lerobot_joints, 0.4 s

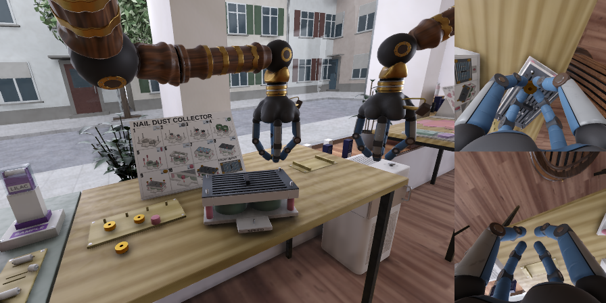R joints 102 94 -129 138 61 -62 23, 314 -478 147, 0 0 -100, 94 33 0, 30, tips 0 -25 178, 25 0 179, 0 25 178, -25 0 179. L joints -1 62 -89 95 63 -94 147, 485 -221 153, 0 1 -100, -61 -79 -1, 22, tips 0 21 178, 21 0 178, 0 -21 178, -21 0 179. Torso joints 481. Base. Camera 8 219 378, 83 -47 -31, -51 -86 -6
{"right_j1.pos": 101.7, "right_j2.pos": 93.6, "right_j3.pos": -128.6, "right_j4.pos": 138.0, "right_j5.pos": 61.3, "right_j6.pos": -62.4, "right_j7.pos": 22.9, "right_grip.pos": 16, "right_thumb_x.pos": 0.0, "right_thumb_y.pos": -25.2, "right_thumb_z.pos": 178.5, "right_index_x.pos": 25.0, "right_index_y.pos": 0.3, "right_index_z.pos": 178.8, "right_middle_x.pos": 0.3, "right_middle_y.pos": 24.7, "right_middle_z.pos": 178.4, "right_ring_x.pos": -25.0, "right_ring_y.pos": -0.4, "right_ring_z.pos": 178.6, "left_j1.pos": -0.6, "left_j2.pos": 62.5, "left_j3.pos": -88.7, "left_j4.pos": 94.8, "left_j5.pos": 62.7, "left_j6.pos": -93.8, "left_j7.pos": 146.7, "left_grip.pos": 11, "left_thumb_x.pos": 0.0, "left_thumb_y.pos": 20.8, "left_thumb_z.pos": 178.2, "left_index_x.pos": 20.9, "left_index_y.pos": 0.0, "left_index_z.pos": 178.1, "left_middle_x.pos": -0.4, "left_middle_y.pos": -20.6, "left_middle_z.pos": 178.4, "left_ring_x.pos": -20.5, "left_ring_y.pos": 0.2, "left_ring_z.pos": 178.5, "t1.pos": 480.6, "forward.pos": 0.0, "left.pos": 0.0, "turn_left.pos": 0.0}

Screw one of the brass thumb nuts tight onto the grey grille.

{"right_j1.pos": 101.6, "right_j2.pos": 93.6, "right_j3.pos": -128.6, "right_j4.pos": 138.1, "right_j5.pos": 61.3, "right_j6.pos": -62.4, "right_j7.pos": 22.9, "right_grip.pos": 16, "right_thumb_x.pos": 0.0, "right_thumb_y.pos": -25.3, "right_thumb_z.pos": 178.5, "right_index_x.pos": 25.4, "right_index_y.pos": 0.2, "right_index_z.pos": 179.0, "right_middle_x.pos": 0.8, "right_middle_y.pos": 24.4, "right_middle_z.pos": 178.4, "right_ring_x.pos": -25.3, "right_ring_y.pos": -0.3, "right_ring_z.pos": 178.8, "left_j1.pos": -2.7, "left_j2.pos": 62.3, "left_j3.pos": -87.7, "left_j4.pos": 93.4, "left_j5.pos": 62.3, "left_j6.pos": -93.5, "left_j7.pos": 147.5, "left_grip.pos": 4, "left_thumb_x.pos": 0.0, "left_thumb_y.pos": 9.0, "left_thumb_z.pos": 172.3, "left_index_x.pos": 4.9, "left_index_y.pos": 1.0, "left_index_z.pos": 169.1, "left_middle_x.pos": 0.5, "left_middle_y.pos": -3.0, "left_middle_z.pos": 168.6, "left_ring_x.pos": -2.5, "left_ring_y.pos": -0.8, "left_ring_z.pos": 168.5, "t1.pos": 480.7, "forward.pos": 0.1, "left.pos": 0.0, "turn_left.pos": 0.0}
